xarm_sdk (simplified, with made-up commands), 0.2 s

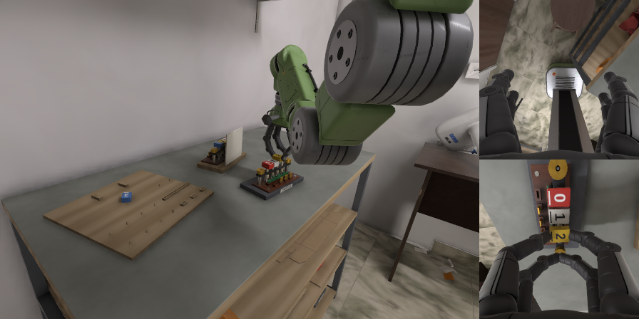R 163 -627 96, -6 -9 -99, 82 -58 1, 21, tips 18 -17 145, 18 20 146, -18 5 141, -18 -5 141. L 452 79 190, 0 0 -100, 0 -100 0, 126, tips 18 74 147, 18 -74 147, -18 -74 147, -18 74 147. Base. Camera 190 102 357, 13 -92 -37, -99 -16 6
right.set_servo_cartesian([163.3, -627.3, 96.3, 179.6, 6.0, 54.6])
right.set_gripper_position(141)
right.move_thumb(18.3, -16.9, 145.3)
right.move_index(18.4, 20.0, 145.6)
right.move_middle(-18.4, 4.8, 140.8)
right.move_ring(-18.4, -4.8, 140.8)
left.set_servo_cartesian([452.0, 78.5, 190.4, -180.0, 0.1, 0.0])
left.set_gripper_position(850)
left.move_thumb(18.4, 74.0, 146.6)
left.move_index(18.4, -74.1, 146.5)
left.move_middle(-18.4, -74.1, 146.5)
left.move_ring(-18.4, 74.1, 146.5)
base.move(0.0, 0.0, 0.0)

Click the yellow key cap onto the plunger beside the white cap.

right.set_servo_cartesian([163.7, -627.0, 91.3, 179.6, 6.1, 54.6])
right.set_gripper_position(40)
right.move_thumb(18.3, 14.2, 128.7)
right.move_index(18.4, -25.0, 117.6)
right.move_middle(-18.4, -22.9, 122.3)
right.move_ring(-18.4, 22.9, 122.3)
left.set_servo_cartesian([452.1, 78.4, 190.3, -180.0, 0.0, 0.0])
base.move(0.1, 0.0, 0.0)
